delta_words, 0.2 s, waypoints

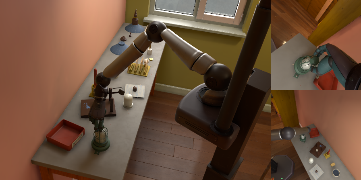R -106 992 982, 0 100 0, -14 0 -99, 43, tips 15 18 124, 23 76 125, 5 75 125, -10 42 58, -22 40 54. Base. Camera 1134, 4 61 79, 100 -7 0

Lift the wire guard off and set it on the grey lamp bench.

R right 1 cw 27 close 2t500500500i501498500m501500500r500499504l500500502 B500500500
